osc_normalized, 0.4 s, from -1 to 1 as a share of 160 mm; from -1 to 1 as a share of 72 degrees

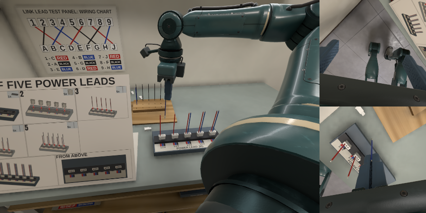R 371 -355 166, 1 0 -100, 54 -84 0, 1. L 460 233 269, 0 0 -100, 0 -100 0, 110. Base. Head -43 35. Camera 94 -60 405, 60 -55 -58, -68 -73 0

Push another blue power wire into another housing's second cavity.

[-0.378, 0.108, -0.001, 0.000, 0.000, 0.000, 1.00, 0.000, 0.000, 0.000, 0.000, 0.000, 0.000, -1.00, 0.000, 0.000, 0.000, 0.000, 0.000]
